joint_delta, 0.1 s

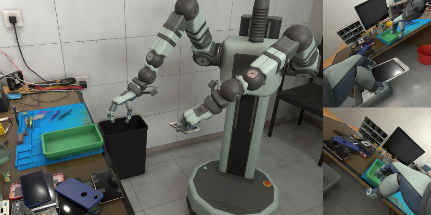R joints 143 5 -26 116 -3 24 28, 537 -415 101, 33 2 -94, 70 -67 23, 43, tips 13 12 105, 17 67 105, 3 68 105, -10 67 102. L joints 127 -11 27 72 -19 -24 -1, 536 -150 132, -28 -30 -91, -72 69 0, 34, tips 13 -9 104, 12 -74 106, 5 -38 53, -8 -36 47. Torso joints 595. Camera 1339 74 622, -83 -33 -45, -38 93 1

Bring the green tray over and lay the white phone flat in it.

R435512478431529506481499t500500500i500500500m500500500r500500500 L500501500501499500500485t502483498i501518499m500500500r500500500
